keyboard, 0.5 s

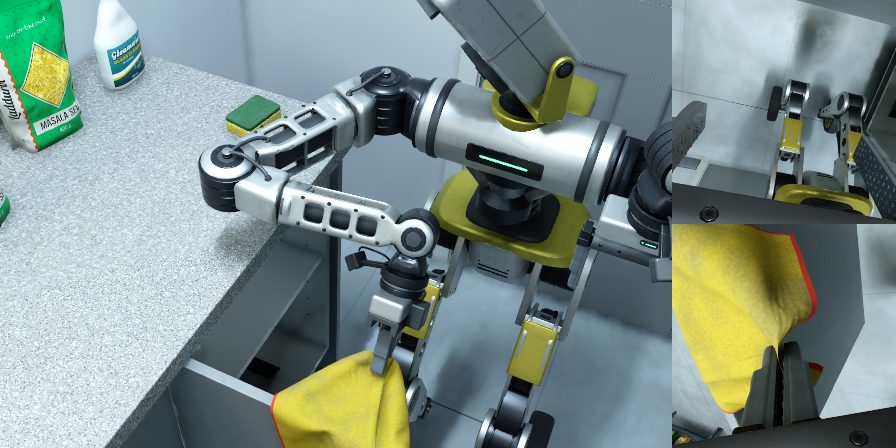R 72 948 663, -22 87 -45, 39 50 77, 2. L 347 696 587, 0 100 0, -89 0 45, 110. Camera 1832, 1 70 71, 100 -1 0

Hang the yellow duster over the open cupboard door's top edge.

R> a11 f80 s24 i1 l1
